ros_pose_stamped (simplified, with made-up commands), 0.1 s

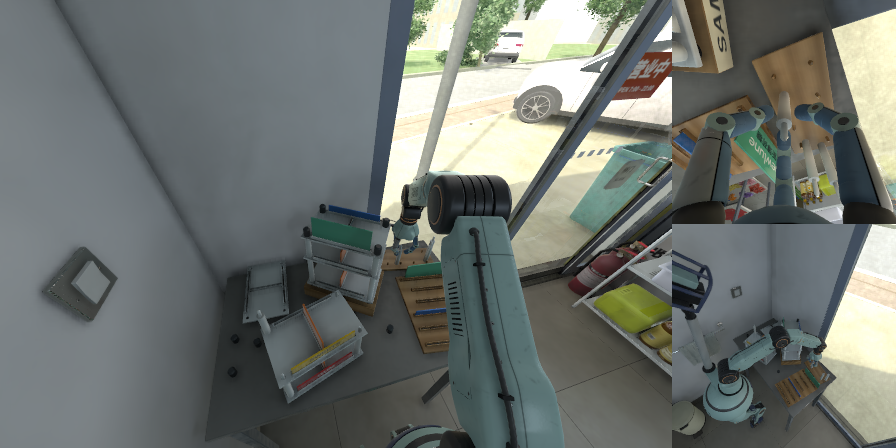R 549 -248 96, 0 0 -100, 43 -91 0, 29, tips 0 -22 146, 20 11 146, -19 11 146. Base. Camera 52 183 747, 72 -24 -65, -31 -95 0
pose: {position: {x: 0.5491, y: -0.2475, z: 0.0963}, orientation: {x: -0.976, y: -0.218, z: 0.000, w: 0.001}}
gripper: {position: 0.0289}
thumb: {thumb_x: 0.0000, thumb_y: -0.0223, thumb_z: 0.1463}
index: {index_x: 0.0198, index_y: 0.0111, index_z: 0.1464}
middle: {middle_x: -0.0194, middle_y: 0.0110, middle_z: 0.1463}
base: {forward: 0.0000, left: 0.0000, turn_left: 0.000}

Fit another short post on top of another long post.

pose: {position: {x: 0.5493, y: -0.2476, z: 0.0888}, orientation: {x: -0.976, y: -0.218, z: -0.001, w: 0.001}}
thumb: {thumb_x: 0.0000, thumb_y: -0.0221, thumb_z: 0.1463}
index: {index_x: 0.0199, index_y: 0.0111, index_z: 0.1464}
middle: {middle_x: -0.0200, middle_y: 0.0113, middle_z: 0.1464}
